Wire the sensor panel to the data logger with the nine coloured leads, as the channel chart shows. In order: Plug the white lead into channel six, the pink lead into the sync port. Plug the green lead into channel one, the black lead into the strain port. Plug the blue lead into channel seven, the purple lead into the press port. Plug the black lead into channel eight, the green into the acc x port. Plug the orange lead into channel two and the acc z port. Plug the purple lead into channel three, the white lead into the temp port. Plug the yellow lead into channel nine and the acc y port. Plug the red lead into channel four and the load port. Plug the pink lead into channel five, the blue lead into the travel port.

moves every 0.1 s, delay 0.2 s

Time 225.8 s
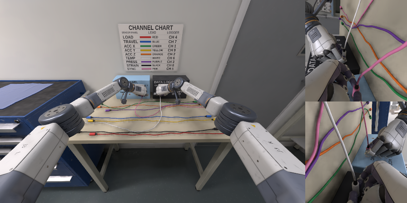C533 R514597425495566575400500494002t523535606i518559607m506545563r490543555l479542549e571562320 L480597420502571571400499503002t518466607i519442608m506455563r490457556l478459551e422563317 E500534

R505502513
R503502510
R503501509
hold
hold
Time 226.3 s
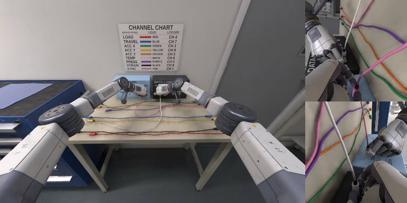C533 R514597425496566575400500494002t523535606i518559607m506545563r490543555l479542549e572562319 L480597420502571570400500504002t518466606i519442608m506455563r490457556l478459551e422563317 E500534

hold
R502501506t499510495i502491496l500500501
R501501503t501500500i500499500l500500501
Rt501498500i500502500l500500499
R501501502t501495502i499504500l499500500
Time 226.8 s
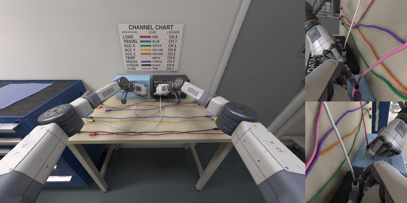C533 R514597424496566575400500495002t522535606i518559607m506545563r490543555l479542549e572562319 L480597420502571570400500504002t518466606i519442608m506455563r490457556l478459551e421563317 E500534

R501501496t500496500l499500500
R501503489l500500501e517493496
R500503489t499499499i500501500m500500502r500499501l501500501
Rt497499499i500501500m500499506r500500503l501499503
Rt496499500r500499505l501498505
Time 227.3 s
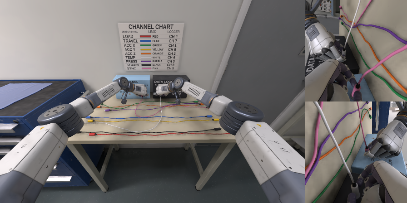C533 R514597421498568573400500497008t523531607i518563607m506545563r490543556l478542549e576560317 L480597420502571570400500504002t519466606i519442608m506455563r490457556l478459551e421563316 E500534

Rt496499500m500500506r500498507l500498505
Rm500500506l500499506
Rr500499502
Rt499500500r500500502l500500504
R500503502m500500502r500500502l500500502
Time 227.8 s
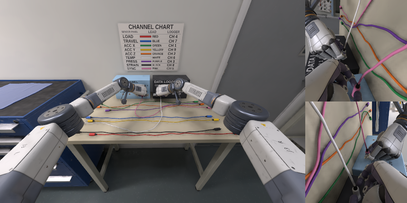C533 R514597420498569573400500497009t519530606i518564607m506544571r490541563l479539555e578559317 L480597420502571570400500504002t519466606i519442608m506455563r490457556l478459551e421563316 E500534

R500503503m500500501l500500502
hold
Rr500499501
hold
hold
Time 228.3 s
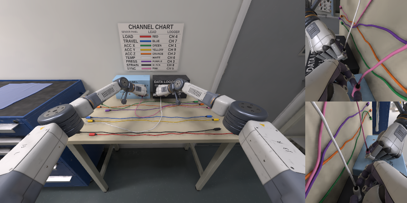C533 R514597420497569572400500497009t518530606i518564607m506543574r490541565l479539559e577560317 L480597420502571570400500504002t519466606i519442608m506455563r490457556l478459551e421563316 E500534

Rt500505500i500496501 Lt499481487i503518489
hold
Ri501495500
Ri501495500 L500501504
Rt500498499i500498499
Rt501504497i501494497m500500498r500500498l500500498
Rt501510494i502490493m500500497r500500497
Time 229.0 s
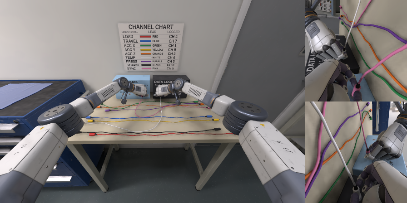C533 R514597420497569573400500497003t518534607i518560608m506543574r490540566l479540559e577560317 L480597420502571570400500503002t519466606i519442608m506455563r490457556l478459551e421563316 E500534

Rt501513493i502489493m500500497l501500497
Rm500500497r500500497
Rt501514493i502487493m500500497r500500497l501501498
Rm500500497l500500498
Rm500500497r500500497l500500498
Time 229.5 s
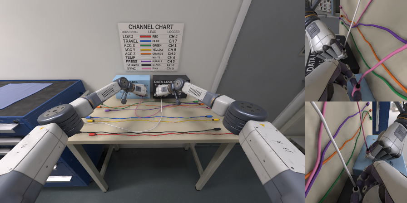C533 R514597420498569573400500497002t518534606i518558607m506543571r491540563l479540557e577560317 L480597420502571570400500503002t519466606i519442608m506455563r490457556l478459551e421563316 E500534

hold
Rm500500497r500500497l500501498
hold
Rm500500497r499501498l500501498
hold
Rt502515492i503485491m500501498l500501498
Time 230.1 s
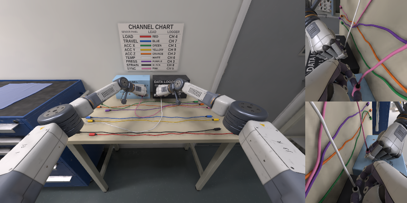C533 R514597420497569573400500497002t518534606i519558608m507544565r491540558l479541553e577560317 L480597420502571570400500503002t519466606i519442608m506455563r490457556l478459551e421563316 E500534

R501502503t502518490i503483489r500501499
R501502505t502518489m500501499
R502502506t502520488i504482488r500502499
R502502508
R503502508 L500502505
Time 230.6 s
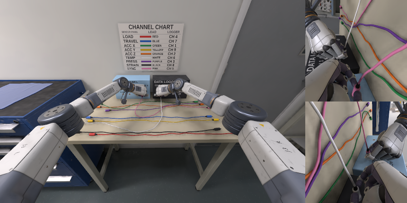C533 R514597420497569572400500496003t519534606i518558608m507545563r490541556l478542551e577560317 L480597420502571570400500503002t519466606i519442608m506455563r490457556l478459551e421563316 E500534

R503502508 L501503506
R503502508
R503502509 L500504507
R504503510 L500504508
R504503510 L500504509
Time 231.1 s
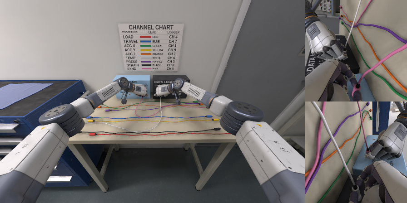C533 R514598421497569572400500496002t521534606i519558607m507545563r490543556l478542551e575561318 L480597420502571570400500503002t519466606i520442608m506455563r490457556l478459551e422563317 E500534

R504503510t498519489 L500503510
R504503511 L500503510
L500503509
R505503511 L500503508
R505503510 L500504508
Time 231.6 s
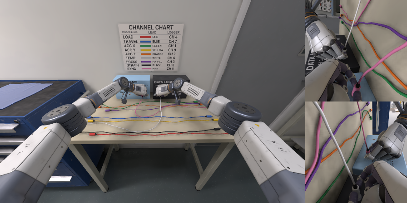C533 R514598422497569572400500496002t522535605i519558607m507545563r490543556l478542551e574561318 L480597422502571570400500503002t518465606i520442608m506455563r490457556l478459551e424563317 E500534

R505503510 L500504509
hold
R505503510 L499504510t502482490i503519488
R505504511 L499505511
R505504512 L499505511
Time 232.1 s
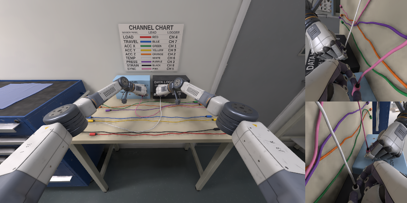C533 R514598423497569572400500496002t522535605i519558607m507545563r490543556l478542551e572561319 L480597422502571570400500504002t518465606i520441608m506455563r490457556l478459551e425564318 E500534

L499506511
R505504513
R506504514 L498506512
R506504515 L498507513
hold
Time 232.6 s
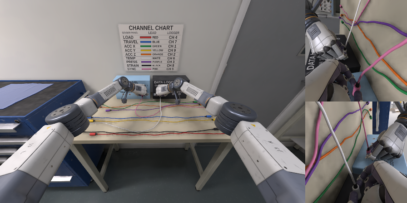C533 R514598424497569573400500495002t522535605i519558607m507545563r490543556l478542551e571562320 L480597423503571571400500504002t520466606i518442608m506455563r490457556l478459551e426564318 E500534

L498507513
R504503510 L499505509
R503502505 L501504503
R502502504 L501504502
hold
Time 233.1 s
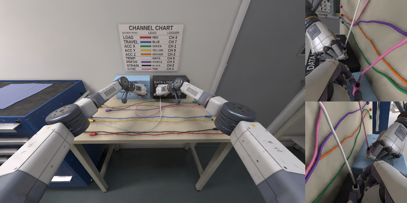C533 R514598424497568573400500495001t522535605i519558607m507545563r490543556l479542551e571562319 L480597423503570571400500504002t521466606i518442608m506455563r490457556l478459551e426564318 E500534

hold
R501501501 L502503501
R501500498 L502503499
hold
R500500499t498514492i503484491r500501499
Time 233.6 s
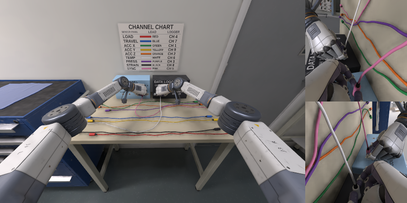C533 R514597422497569573400500496001t522535606i518558608m507545563r490543556l478542551e574561318 L480597421502571571400500503002t520466606i518442608m506455563r490457556l478459551e424563316 E500534

Rt499509495i502488494m500501499
Rt499508496i502490495
hold
Rt499504498i501495497 Lt500490495i502510494
R500500501t500501500i499500500m500499501 L502502501t500500499i500501500
Rt500498500i499502500 Lt500502500i500498500
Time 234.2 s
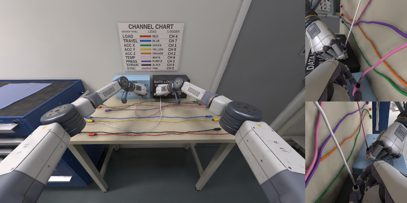C533 R514597421497569572400500497002t520535606i519558609m507546562r490543555l478542551e575560317 L480597421502571571400500503002t520466606i518442609m506455563r490457556l478459551e423563316 E500534

R500500501t500496501i499504500 Lt500504500i499495500
R500497498t499493501i499508499m500499503r500499502l500499501 L501498498t499507501i499491500m500501503r500501502l500501502
R500491494t498493501m500499506r500498506l501497503 L501491493t498507501i499493499m500501506r500503503l501503504e489492498
R501483486500502500500t498498499i500504499m500500507r500498504l500498505e520482495 L500481484500497500500t498504500i500496499m500500507r500502506l501502506e475484493
R501478476500506500500t498501499m500500506r500497504e529469491 L499475471500493500500t499499500m500500506r500501504l500501503e462473488
